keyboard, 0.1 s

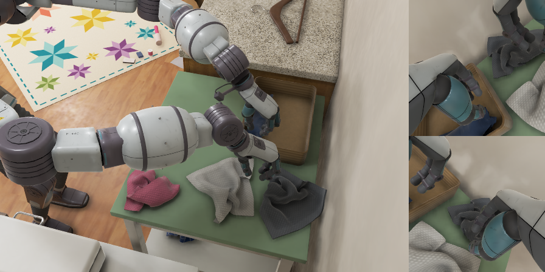R 144 956 683, -5 100 0, 100 5 1, 20, tips 21 38 153, 30 78 154, 6 78 155. L 165 956 854, -3 100 9, -94 -6 35, 20, tips 21 -38 153, 30 -78 155, 5 -78 154. Camera 1079, 0 76 65, 100 1 0

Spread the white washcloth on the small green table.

R> a2 f4 s14 q1 L> a6 f3 s16
